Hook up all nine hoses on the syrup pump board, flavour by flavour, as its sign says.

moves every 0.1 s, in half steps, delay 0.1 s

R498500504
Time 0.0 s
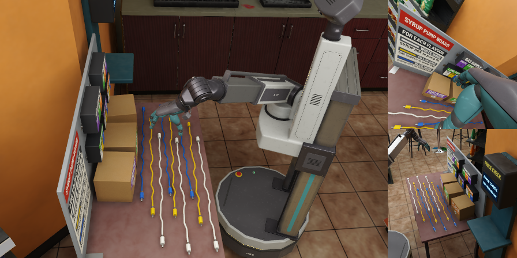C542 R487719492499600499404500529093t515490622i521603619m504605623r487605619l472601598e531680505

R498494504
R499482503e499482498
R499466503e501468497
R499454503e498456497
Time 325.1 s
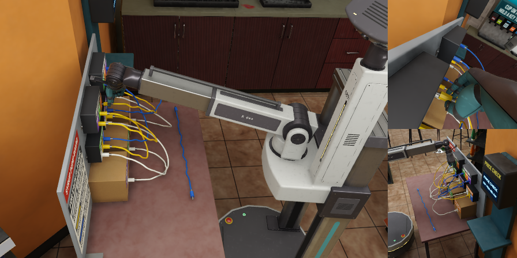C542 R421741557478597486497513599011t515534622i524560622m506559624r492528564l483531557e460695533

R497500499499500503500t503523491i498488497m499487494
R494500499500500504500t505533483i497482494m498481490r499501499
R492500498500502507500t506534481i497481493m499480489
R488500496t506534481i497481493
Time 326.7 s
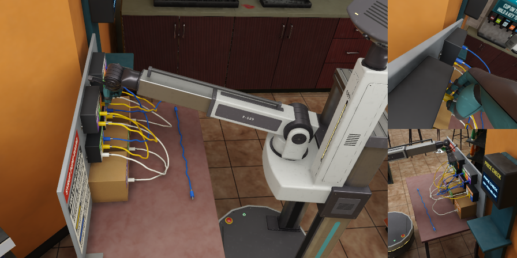C542 R418740557474596487499513599008t511536621i525559622m503560624r492529564l483531557e458695532

R502502499t507526488i497485495m503483492
R506500501t507525489i498485496m503484493
R503500501t505524489
Rt503525489
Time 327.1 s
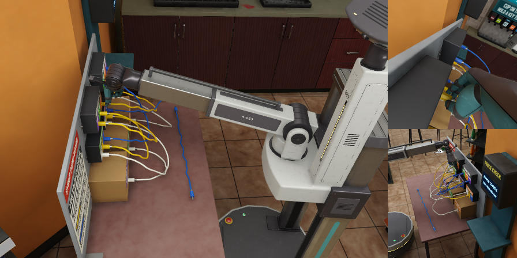C542 R419740557473595487498513599009t515535622i525559622m508559624r492529564l483531556e460695532

Rt503525489i497487496
Rt503524490m499485493
Rr500500499
Rt502517493i498492498m499491495r500500502l501500503
Rt501504498i499501500m499500498r499501506l501499507
Rt500495500i500507501m500507499r499500509l500501509
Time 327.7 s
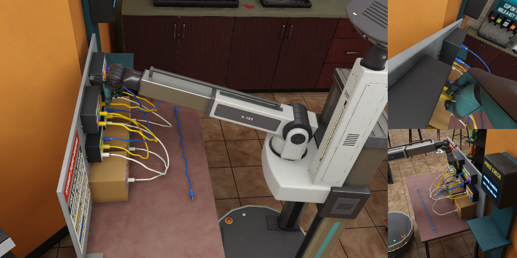C542 R419740557473595487498513599010t515534622i525560622m506560624r492529567l483531559e461695532

Rt500494500i500507501m500508499r499502510l499501511
Rt500493500i499507500m500507499
Rt500496500i499503500m500503500r500501503l500501506
Rt500499500r500501502l500501502
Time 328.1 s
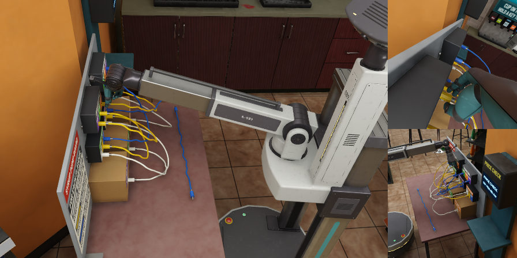C542 R419740556473595487498513599025t515528622i524567624m506568622r491531577l482532569e461695532

Ri500499500l500501502
Rm500499500
hold
hold
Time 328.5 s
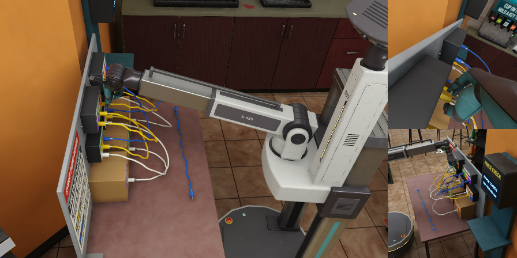C542 R419740557473595487498513599024t515528622i524567623m506567623r491532579l482532570e461695532

R510490505498502501500
R526480512499504503500
R554478526499510503500
R577484537499518503500
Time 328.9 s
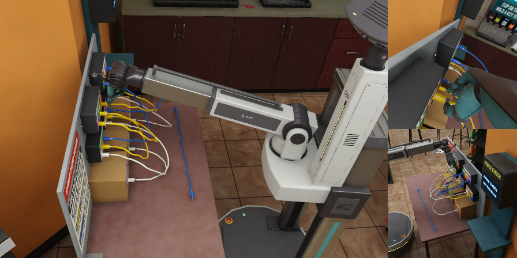C542 R425737559471595487501514599024t515528622i524567623m506567623r491532579l482532570e467693534

R591494545502522503500
R596506549504522502500
R595518547503524501500
R593526548503526501500
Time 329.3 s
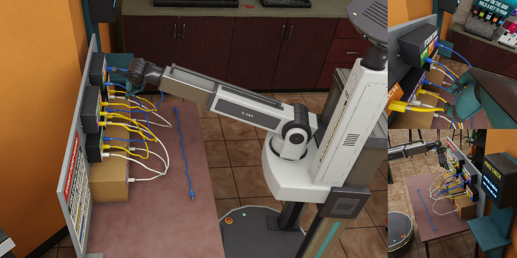C542 R443737568467594493515513598024t515528622i524567623m506567623r491532579l482532570e480693538

R592534546504526500500
R590538546503526498500
R587544545503526498500
R585548546505526497500
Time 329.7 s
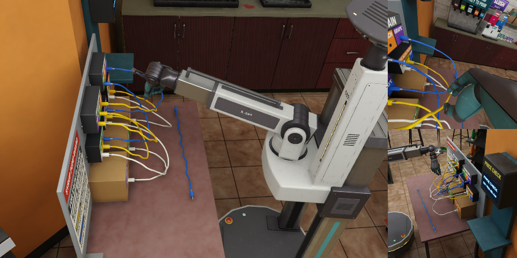C542 R466746580466594503536510593024t515528622i524567623m506567623r491532579l482532570e499702545

R581550544505526497500
R580556542505528497500
R577560541505528497500
R576564542504528495500
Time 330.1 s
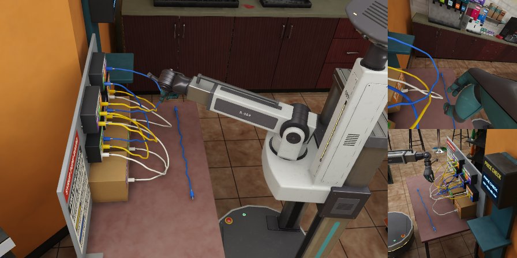C542 R484758590469594513554507584024t515528622i524567623m506567623r491532579l482532570e510713550

R572566540506528494500
R568568538506526494500
R568572538506526494500
R567574536506528494500
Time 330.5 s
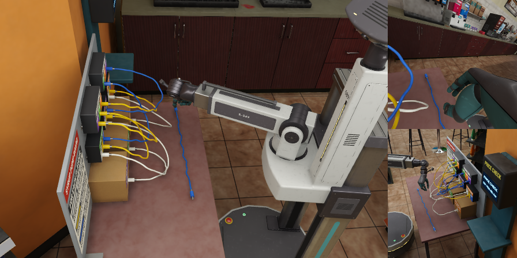C542 R500774599476594522570502571023t515528622i524567623m506567623r491532579l482532570e518727555

R563576536505528492500
R559580534505526492500
R556582533504526491500
R556584533502528492500
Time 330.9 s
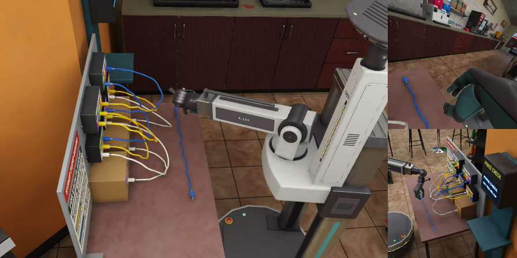C542 R513789606484594529582496557023t515528622i524567623m506567623r491532579l482532570e521738560

R552586531502528492500
R550586530504526491500
R546586528504524491500
R540582527502524492500
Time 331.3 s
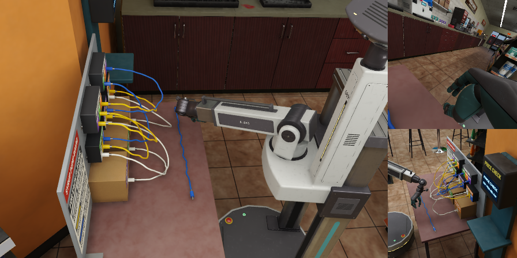C542 R526811614498594533592489537023t515528622i524567623m506567623r491532579l482532570e523760571

R529560520500518493500
R517540513500512496500
R508520505
hold
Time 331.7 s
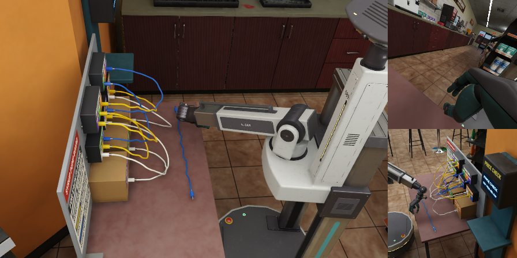C542 R531820617504594533595486528023t515528622i524567623m506567623r491532579l482532570e523769576

hold
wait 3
R497498499
hold
hold
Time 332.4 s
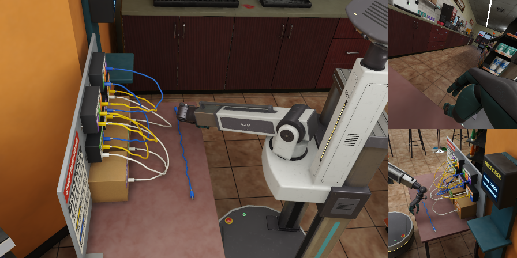C542 R531820617504594533595486528023t515528622i524567623m506567623r491532579l482532570e523769575

hold
B502497500
B506487500
B512474500
B518463500
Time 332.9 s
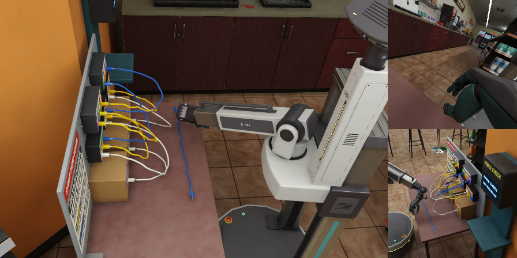C542 R530819618504594534595486528023t515528622i524567623m506567623r491532579l482532570e522769578

B522454500
B525449500
B525448500
B524451500
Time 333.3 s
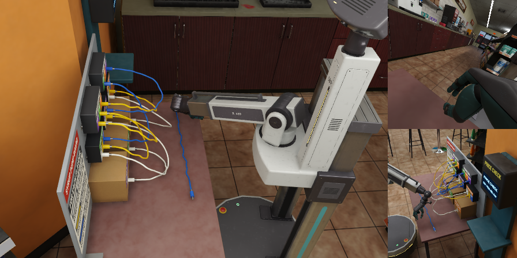C542 R520820642504594533595486528023t515528622i524567623m506567623r491532579l482532570e511769603

B521457500
B515468500
B509481500
hold
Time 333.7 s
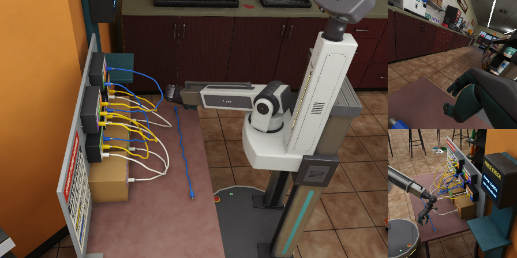C542 R513820659504594533595486528023t515528622i524567623m506567623r491532579l482532570e504769618

hold
hold
hold
hold
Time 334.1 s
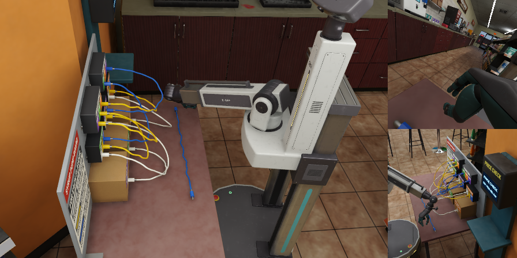C542 R513820659504594533595486528023t515528622i524567623m506567623r491532579l482532570e504769618

hold
hold
R482502497500502500500
R464502494498504501500
